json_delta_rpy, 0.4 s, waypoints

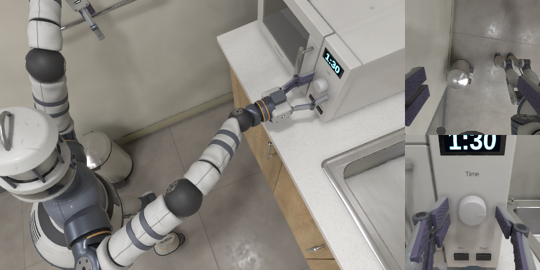R 774 -120 1066, 99 -15 1, -15 -99 -1, 68. L 324 418 1167, 0 0 -100, 0 -100 0, 120. Camera 381 -399 1747, 7 44 -90, 86 -48 -17

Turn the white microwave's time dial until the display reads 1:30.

{"right": {"position": {"x": -53.7, "y": 9.7, "z": 0.0}}, "left": {"position": {"x": -0.3, "y": -0.1, "z": 0.2}}}
